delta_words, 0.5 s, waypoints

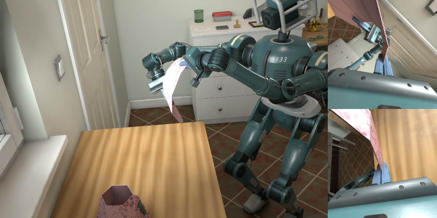R -26 680 1275, 37 73 -58, -92 39 -10, 1. L 35 473 1188, -53 33 78, -57 -82 -4, 1. Base. Camera 1667, -4 49 87, 100 8 0

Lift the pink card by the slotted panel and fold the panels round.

R left 2 near 5 cw 2 tipright 3 close 1 L right 4 down 3 away 4 tipnear 2 ccw 1 tipleft 3 close 1 B500500500
